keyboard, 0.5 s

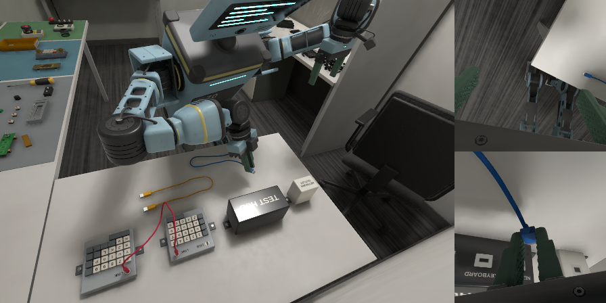R 120 556 460, 34 90 -27, 59 3 81, 14. L 356 317 677, 0 100 0, -81 0 -58, 110. Base. Camera 628, 6 73 69, 100 -8 0

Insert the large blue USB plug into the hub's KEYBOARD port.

R> a12 f10 s47 k5 e27 l6 x14
